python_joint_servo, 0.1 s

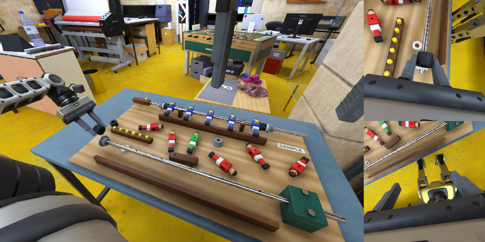R joints 139 8 -88 91 -41 97 -94, 277 37 417, 0 0 -100, 0 -100 0, 110. L joints 110 102 -118 74 128 -95 -110, 273 528 123, 10 -66 -74, -99 -15 0, 33. Torso joints 398. Base. Head 33 39. Camera 112 46 482, 66 42 -63, 54 -84 0
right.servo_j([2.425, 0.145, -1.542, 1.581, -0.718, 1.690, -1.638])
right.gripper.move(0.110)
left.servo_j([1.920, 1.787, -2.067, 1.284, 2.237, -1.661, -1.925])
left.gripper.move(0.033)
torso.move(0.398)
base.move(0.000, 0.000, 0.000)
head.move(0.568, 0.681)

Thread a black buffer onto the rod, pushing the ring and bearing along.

right.servo_j([2.425, 0.145, -1.542, 1.581, -0.718, 1.691, -1.638])
left.servo_j([1.882, 1.696, -2.206, 1.016, 2.387, -1.684, -2.124])
left.gripper.move(0.023)
head.move(0.569, 0.679)
